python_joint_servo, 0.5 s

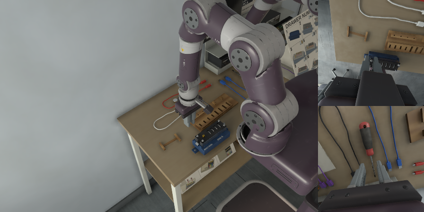R joints 10 50 32 71 0 30 -1, 474 -262 73, -7 1 -100, 15 99 0, 34. L joints 2 25 40 108 0 7 -2, 357 199 131, 1 0 -100, 0 -100 0, 13. Torso joints 814. Base. Camera -156 618 940, 60 -34 -73, -59 -80 -11
right.servo_j([0.175, 0.879, 0.563, 1.243, -0.007, 0.527, -0.016])
right.gripper.move(0.034)
left.servo_j([0.035, 0.429, 0.698, 1.887, 0.005, 0.117, -0.040])
left.gripper.move(0.013)
torso.move(0.814)
base.move(0.000, 0.000, 0.000)

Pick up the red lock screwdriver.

right.servo_j([0.170, 0.894, 0.562, 1.231, -0.012, 0.518, -0.025])
left.servo_j([0.035, 0.429, 0.698, 1.888, 0.007, 0.117, -0.041])
